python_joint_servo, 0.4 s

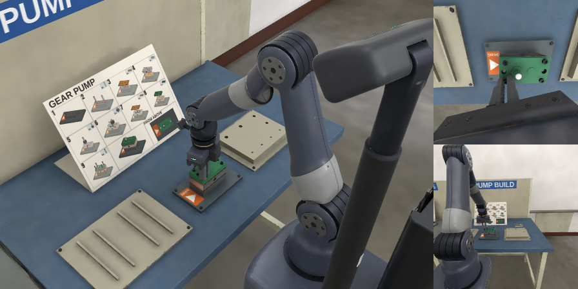R joints -2 30 103 0 48 166, 439 13 96, -1 0 -100, 28 -96 0, 9. Torso joints 535. Base. Camera -222 700 1081, 49 -55 -67, -74 -68 2
arm.servo_j([-0.034, 0.522, 1.799, -0.001, 0.831, 2.890])
arm.gripper.move(0.009)
torso.move(0.535)
base.move(0.000, 0.000, 0.000)

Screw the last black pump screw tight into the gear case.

arm.servo_j([-0.035, 0.521, 1.798, -0.002, 0.833, 2.874])
arm.gripper.move(0.024)
